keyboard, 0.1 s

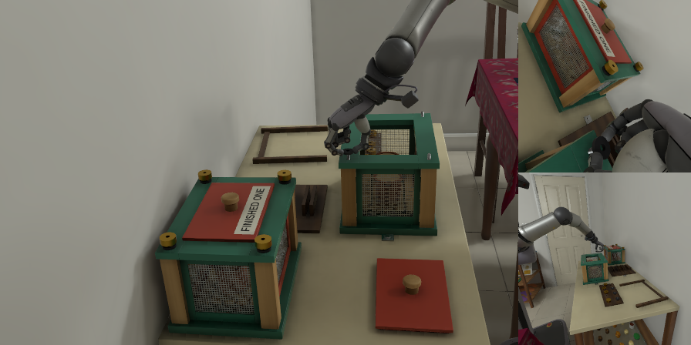R 127 493 1053, 0 100 0, -99 0 -17, 9, tips 15 24 91, 15 53 92, 6 37 56, -9 35 50. Base. Camera 661, -4 44 90, 100 9 0

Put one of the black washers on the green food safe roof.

> a1 f3 x3
